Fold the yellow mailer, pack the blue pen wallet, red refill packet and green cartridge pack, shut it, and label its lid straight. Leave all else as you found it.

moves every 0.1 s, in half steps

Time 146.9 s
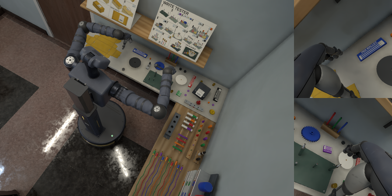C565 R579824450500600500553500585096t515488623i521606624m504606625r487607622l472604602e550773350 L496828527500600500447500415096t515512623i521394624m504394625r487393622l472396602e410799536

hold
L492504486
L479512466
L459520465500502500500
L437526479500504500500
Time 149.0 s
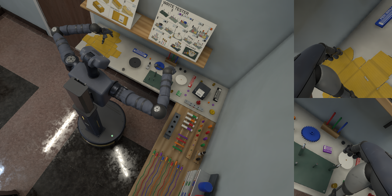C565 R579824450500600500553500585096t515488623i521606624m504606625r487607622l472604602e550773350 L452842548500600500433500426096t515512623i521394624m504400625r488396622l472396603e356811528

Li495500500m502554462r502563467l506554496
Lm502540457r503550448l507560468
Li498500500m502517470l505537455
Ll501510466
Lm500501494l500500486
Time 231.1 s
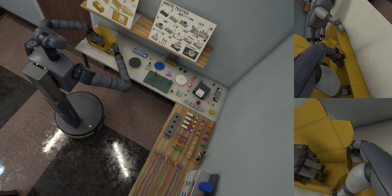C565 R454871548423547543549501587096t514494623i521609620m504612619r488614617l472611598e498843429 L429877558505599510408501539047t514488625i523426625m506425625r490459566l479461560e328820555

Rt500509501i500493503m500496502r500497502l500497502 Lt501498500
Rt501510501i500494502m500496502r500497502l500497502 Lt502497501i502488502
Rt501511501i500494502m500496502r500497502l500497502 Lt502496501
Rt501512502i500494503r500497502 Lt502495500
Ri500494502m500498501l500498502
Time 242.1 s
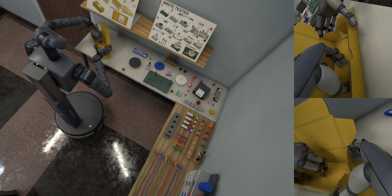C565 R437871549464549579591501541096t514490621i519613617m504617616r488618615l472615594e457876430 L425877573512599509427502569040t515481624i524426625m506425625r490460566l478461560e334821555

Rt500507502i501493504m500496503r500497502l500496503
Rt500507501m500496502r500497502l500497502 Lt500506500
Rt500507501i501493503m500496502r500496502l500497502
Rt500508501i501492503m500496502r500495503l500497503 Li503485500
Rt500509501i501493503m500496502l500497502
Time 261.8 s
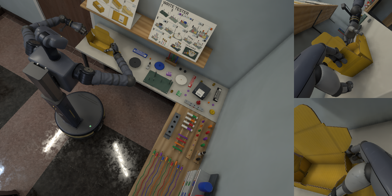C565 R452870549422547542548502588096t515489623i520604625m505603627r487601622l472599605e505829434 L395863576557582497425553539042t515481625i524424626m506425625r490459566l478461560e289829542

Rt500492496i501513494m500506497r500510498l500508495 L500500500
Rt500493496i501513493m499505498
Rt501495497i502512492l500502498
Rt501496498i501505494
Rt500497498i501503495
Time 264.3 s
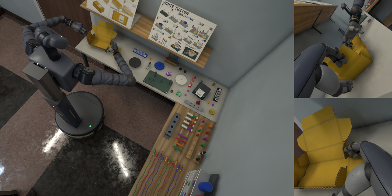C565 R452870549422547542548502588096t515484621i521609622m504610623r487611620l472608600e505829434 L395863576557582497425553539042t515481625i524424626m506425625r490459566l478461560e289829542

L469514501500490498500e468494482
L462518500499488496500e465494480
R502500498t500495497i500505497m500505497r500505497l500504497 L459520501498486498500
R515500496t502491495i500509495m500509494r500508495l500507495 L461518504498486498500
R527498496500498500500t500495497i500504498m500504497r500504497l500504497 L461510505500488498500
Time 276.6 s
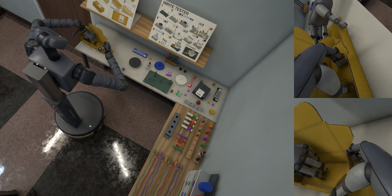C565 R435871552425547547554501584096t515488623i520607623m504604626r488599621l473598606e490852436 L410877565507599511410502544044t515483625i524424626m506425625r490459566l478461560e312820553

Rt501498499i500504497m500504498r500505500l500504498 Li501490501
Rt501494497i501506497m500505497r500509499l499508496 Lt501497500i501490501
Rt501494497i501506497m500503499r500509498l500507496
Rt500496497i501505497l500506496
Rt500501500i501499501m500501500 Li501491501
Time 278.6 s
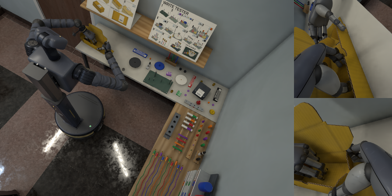C565 R435871552425547547554501584094t515495625i520605624m504602626r488600621l472600605e490852436 L411877565507599511410502544041t515481625i523425626m506425625r490459566l478461560e312820553

hold
Rr500499500
Rt500504501i501498501
Rt500503501i501499501 Li501491501
Rt500503501 Lt501501500
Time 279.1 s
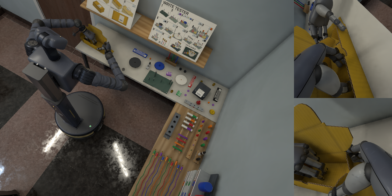C565 R435871552425547547554501584094t515495625i520606624m504601625r488599621l472598606e490852436 L411877565507599511410502544041t515481625i524425626m506425625r490459566l478461560e312820553

Rt500503501i500498501m500497501
Ri500499500m500498500
Rt500503500
hold
hold
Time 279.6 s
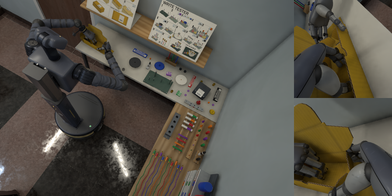C565 R435871552425547547554501584093t515495625i520605624m504602625r488599621l472598606e490852436 L411877565507599510410502544041t515481624i524425626m506425625r490459566l478461560e312820553

Rt500502501
Li501491500
hold
Rt501502500
Li501491501
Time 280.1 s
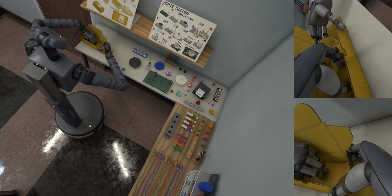C565 R435871552425547547553501585094t515494625i520605624m504602625r488599621l472598606e490852436 L411877565507599511410501544042t515481624i524424625m506425625r490459566l478461560e312820553

Rt501501500i501500500m500498500
hold
Rt500501500
hold
hold
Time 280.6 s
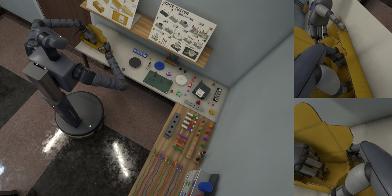C565 R435871552425547547554501584095t515493624i521606624m504602625r488599621l472598606e490852436 L411877565507599511410501544042t515481624i524424625m506425625r490459566l478461560e312820553

Rt500501501 Lt502502501i501492502
hold
hold
Li502491501
Rt500507502i500498501m500497501
Rt501515503i500494502m500494501
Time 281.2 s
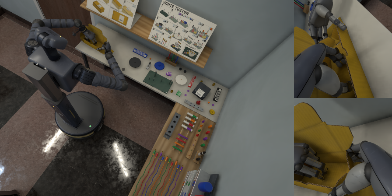C565 R435871552425547547553501584096t515493624i521606624m504602625r488599621l472598606e490852436 L411877565507599511410502544041t515481625i524425626m506425625r490459566l478461560e312820553

Rt501525503i499489504m500491501 L498524500
Rt501526502i499488503m500491500 L498508500502496502500
Rt501525501m500490500r500499500l500499500 L500488500504494501500t501502500i501491501
Rm500489500 L504466501507494495500t500500499
Ri500489503m500488501 L504446503512492490500t499499499i499503499
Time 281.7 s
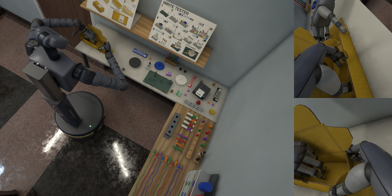C565 R435871553425547547553501585088t516499626i520603625m505601625r488598621l472597606e490852436 L411874566508599513409502542047t516483625i525417627m506425625r490459566l478461560e310818554

Rt500521501 L502436502515492482500i499507499e462474496
L505432505518492475500i499507499e461476493
L514432511520490475500e470480495
L522440516520490479500
L528458527517492483500l501500500
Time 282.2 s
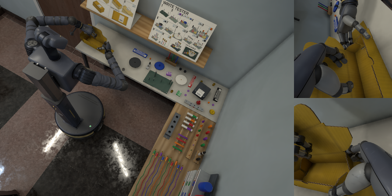C565 R435871553425547547554501584088t516499626i520604625m505601626r488598621l472597606e490852436 L414855568525592532407513535042t516482624i524424625m506425625r490459566l478461560e303812553

L530478538516492489500
Ri500489503m499488500 L529498542515494492500l501499500
L529508543513494494500
Rt495522501 L526516541513494496500
L514514525509496497500
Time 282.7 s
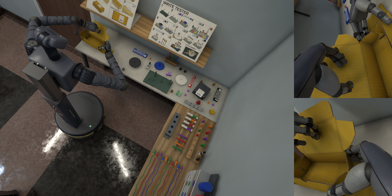C565 R435871553425547547554501584089t519499626i520604625m504601626r488598621l472597606e490852436 L422854579529584545406516531041t516482624i524425625m507426625r490459566l479461559e308814554

Rt493522501i501489503 L495500495500500498500m499498501
R501504496 L475486469490506496500
R509504495 L455480454483510495500m500497501
R517502497498496500500i501490503 L441484453477514494500
R525502496 L432490468473516493500
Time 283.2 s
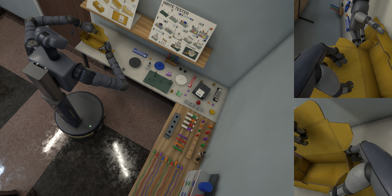C565 R436871552425547546553502585089t514498625i521603625m505601626r488598621l472597606e492850436 L414851572536587535409523535043t516482624i524425625m506424626r490459566l479460559e298814551

R532504493500498500500 L431496488473514491500m500501500
R534504494500496500500 L435500513477512490500
R536504492t500523501i500492502e531456497 L438500530481512491500e465512478
R538504492498496500500e529456497 L441502537484512489500e474510483
R536504494e525460496 L443502539486510489500
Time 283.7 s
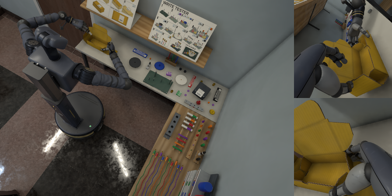C565 R445871551423546544550502587088t515499625i521603625m505601626r488598621l472597606e499841434 L397850575547588513417539540042t516482624i524425625m506425626r490459566l479460559e286817544

R534502494500498500500 L441502539485510491500
R532502493498498500500 L439510538487510492500
R525502494498498500500m499487501 L445526535489508492500
R519502497 L460542530491506494500
L483550517494504497500
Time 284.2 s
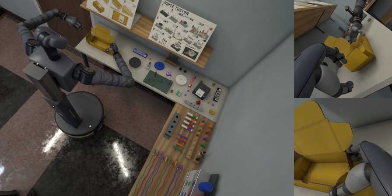C565 R451871549422546542548502588088t515499625i521603625m505602626r488598621l472597606e503832434 L382855584554584499424550541042t516482624i524425625m506425626r490459566l479460559e285822542

Rt501521501i500493502m499486500 L497544506
L502524500
R502502498
hold
R502502500
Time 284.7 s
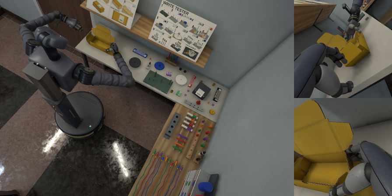C565 R452871549422547542548501588089t515499625i521604625m505602626r488598621l472597606e503832434 L382861585554584498424550541042t516482624i524425625m506425626r490459566l479460559e286824542

L505506497
L518520491497498495500
L529530483495498491500
L538530480495498491500e512520498
Rt501522501m498487501 L540518478497498493500
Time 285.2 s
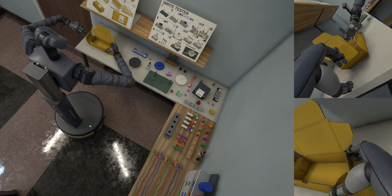C565 R452871549422547542548502588089t515499625i521603625m505601626r488598621l472597606e503832434 L389867581559581496426556539042t516482624i524425625m506425626r490459566l479460559e288828541

L538496478
L536480480502500502500
L538472482505500507500
L540474480504500511500
L540480478504500511500
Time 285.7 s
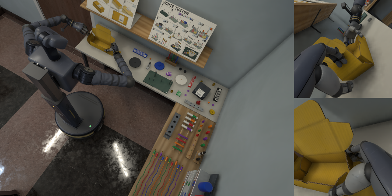C565 R452871549422547542548501588089t516499625i521604625m505601626r488598621l472597606e503832434 L399861575554584498423551540042t516482624i524425625m506425626r490459566l479460559e291827544

L542488477506500511500e519476519
L544490477508500514500e521474520
L542496479508500514500
L538510482506500511500
L529516487505500509500
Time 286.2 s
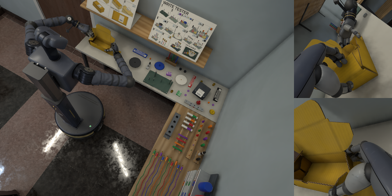C565 R452871549422547542548501588088t516499625i521604625m505601626r488598621l472597606e503832434 L409861570545589503419540543042t516482624i524425625m506425626r490459566l479460559e298822548

L514510492
hold
hold
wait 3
L500502502
hold
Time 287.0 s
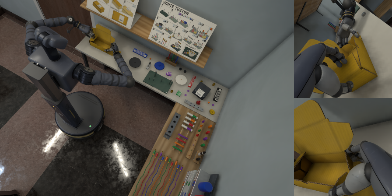C565 R452871549422547542548501588089t516499625i521604625m505601626r488598621l472597606e503832434 L411862569544590504418538543042t516482624i524425625m506425626r490459566l479460559e299822549

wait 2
Rt501514501i500495501m499491500
Rt501509501i500497501m499493500
Rt501505501i500498501m499494500
Rt500503501i500499501m499495500
Rt500501501i500499501m499496500
Rt500501500
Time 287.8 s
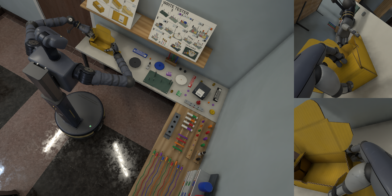C565 R452871549422547542548502587093t516495625i521605625m505601626r488598621l472597606e503832434 L410862569544590504418538543042t516482624i524424625m506425626r490459566l479460559e299822549

Rt500501500m499497500 Li500501501
Rt500501500
Rm499498500 Li500501500
Rt499500500
Ri500501500
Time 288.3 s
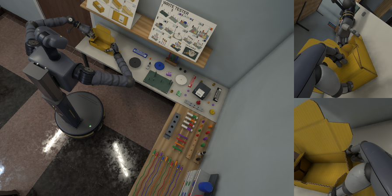C565 R452871549422547542549502587093t516494625i521604625m504601626r488598621l472597606e503832434 L411862569544590504418538543042t516482624i524425626m506425626r490459566l479460559e299822549

L500502500
hold
Rt500501500
hold
hold
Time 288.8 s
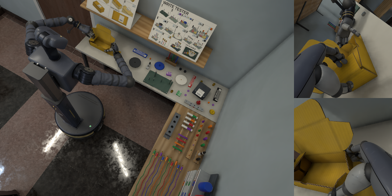C565 R452871549422547542549502587095t515493624i521605624m504602625r488598621l472597606e503832434 L411863569544590504418538543042t516482624i524425626m506425626r490459566l479460559e299822549

hold
Rt500501500m500499500l500499501
Rt500501500m500499500l500501500 Li500501499
Rt500499500i500501499m500501500r500502500
Rt500498500i500502499m500502500l500502499
Ri500502499r500502500
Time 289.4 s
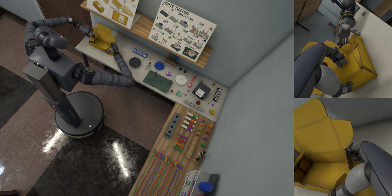C565 R452871549422547542549502587096t515490624i521608623m504605625r488599621l473598606e503832434 L411863569544590504418538543042t516482624i524425625m506425626r490459566l479460559e299822549

hold
Li500500501
Rt500499500r500501500l499503499
hold
hold
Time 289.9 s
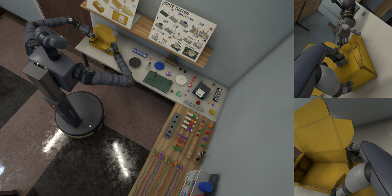C565 R452872549422547542548502587096t515487623i521609623m504605625r488601621l472601604e503832434 L411863569544590504418538543042t516482624i524425626m506425626r490459566l479460559e299822549

Rt500502500
Rt500502501
R498498498
Li500499500
R498498498
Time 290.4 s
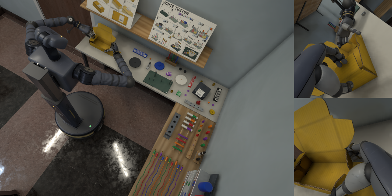C565 R452871549422547542548502587096t515488623i521609623m504605625r488601621l472601604e503832434 L411863569544590504418538543042t516482624i524425626m506425626r490459566l479460559e299822549

Li500499499
hold
hold
hold
L507506497502502502500t499498501i500501501m500503500
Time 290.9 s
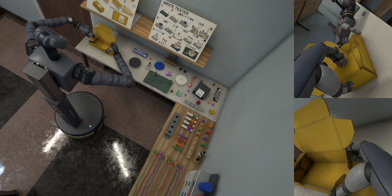C565 R452871549422547542549502587096t515488623i521609623m504605625r488601621l472601604e503832433 L411863569544590504418538543042t516482624i524424625m506425626r490459566l479460559e299822549

L513512494t500497500i500501500m500502499
L515514492501502504500t501485498i499507500m500508498r500500498l500500498
L514516492503504507500t501479495i499511498m500510497r500500497
L509518495505504509500t502473491i499515497m500514496l500500497
L507524497504502513500t502478492i499512497r500500497
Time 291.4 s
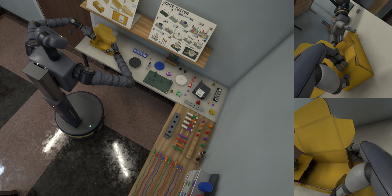C565 R452871548422547542549502587096t514487623i520610622m504606625r488601621l472601604e503832433 L413867568538592506417531546013t516464621i523436623m506438622r490460563l479460557e303822550

L507526495503502517500t502483495i499510498m500507499r500500497l500500498
L505528497503502519500m499508498r500500497l500500498
L501534496501502518500t502487496i500506498m499506498r500500497l500500498e521488510
L497538495500502514500t503487495r500500497l500499498
L494542497498502512500t503485494i500505498m500506498l500499498
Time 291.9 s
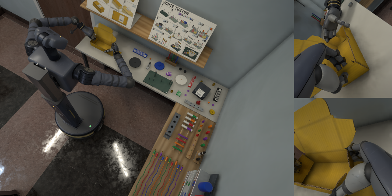C565 R453871548423547543549502587096t514488623i520611622m504606625r488601621l472601604e503832433 L413869568526596508414520547005t514459619i523439623m505439622r491460559l479460553e307818553

L494542497i499506498m500507498r499499498
L495538495t504485495i499508499m500508498l500499498
L495534495t504485494i499508498m500509497
L495532495495502505500t504484494i499509498m500510497r500499499
hold
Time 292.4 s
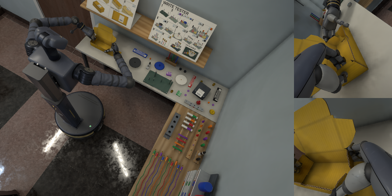C565 R453871548423547543549502587096t514488623i520611622m504606625r488601621l472601604e503832433 L412870568525596507414519548005t514458619i522438623m506439622r490458557l478459551e308818553

L495530495495502503500
L495530495493502503500t504484493r500499499
L495528493491502503500
hold
L495528493495502503500
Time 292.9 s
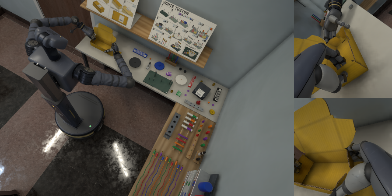C565 R453871548423547543549502587096t514487623i520610622m504606625r488601621l472601604e503832433 L412869568527596504415522547005t514458619i522438624m506438622r490457556l478458551e308819553

hold
hold
L502524490
L506522489497500506500
L506522491
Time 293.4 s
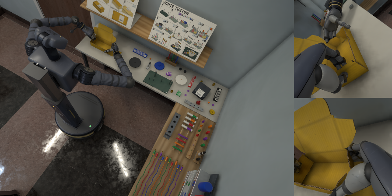C565 R452871548423547543549502587096t514487623i520610622m504606625r488601621l472601604e503832433 L413869568526597503414522547005t514459619i522439624m506439622r490457556l478458551e308819553

L506522491
hold
hold
L504520490
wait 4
L503518492
L503516492
hold
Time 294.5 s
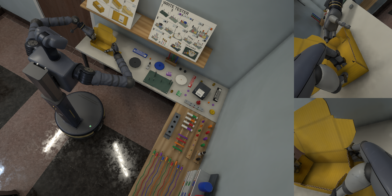C565 R453871548423547543549502587096t514487623i520610622m504606625r488601621l472601604e503832433 L413869568525597503414521547005t514459620i522439623m506440622r490457556l478458551e308819553

L504516490
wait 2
Rt502506502i502495502m499498500 L503514492t502491497i500504499m500504499
Rt502510503i502493503m499497501 L503512494t500499500i500500501m500501500
Rm500496501 Lt500501500i500499500m500499500
L501510496
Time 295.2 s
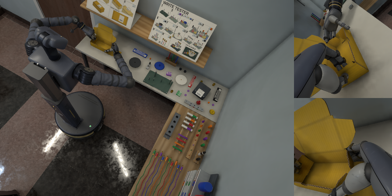C565 R453871548423547543549502587096t515491624i520609623m504605625r488601621l472601604e503832433 L413869568525597503414521547009t513462621i522439624m506439622r490457556l478458551e309819553

Rt501503501i502495502m500498500 L500506500t501498499
Rt501500500i501497501 Lm500501500
Rt500499500i501498501m499500500 L500512498t501496499i500501500
Rt500499500i501499500 L503524496t502505503i501497501m500496502r500502510l501502508
Rt500499500 L503532494t502501503i501499501m500498502r500502508l501502507
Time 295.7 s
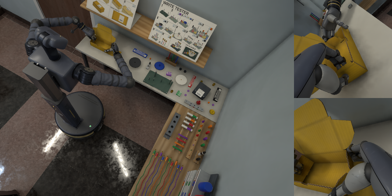C565 R452871548422547543549502587096t515490624i521609623m503604626r488601621l472601604e503832433 L413871568525597502414521547013t514465621i523437624m506438623r490458558l479459553e309820553

Rt500499500m501500500 L503530494t502494500i500501500m500501500r500500503l500501502
Ri500501500 L501516496r500500497l500500498
L501508496t501493499i500501500m500502500r500500497
Rt500508502i500499500m500498500 Lt502486496i500504499m500505499r500500497l501499498
Rt500506502i500497501 Lt503478492i499509498m500509497l501499498
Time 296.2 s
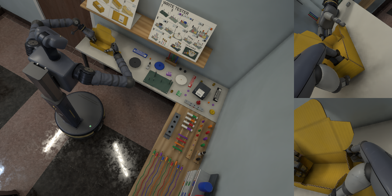C565 R452871549422547543549502587096t515490624i520607624m504604626r488601621l472601604e503832433 L413875567525597502414521547015t514467624i523436625m506437624r490459560l479460555e309822552

Rt500508502i500494502m500496500r500497500l500497501 Lt504474490i499511497m500510496r500499497l500499498
Ri501494502 Lt504474490m500510496l500499498
Rt501507502m500497500 Lr500499498
Lm499510496l500499498
Rt501508502i501496501m500499500 Lr499499499
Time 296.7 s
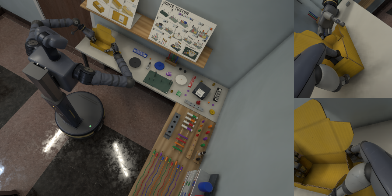C565 R452871549422547543549502587096t514490624i520605624m504601625r488598621l472598605e503832433 L413875567524597502414520547011t514464623i524439625m506439624r490458557l479459552e309822552

Lr499499499
hold
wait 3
L501508496
L499512496
L499516496
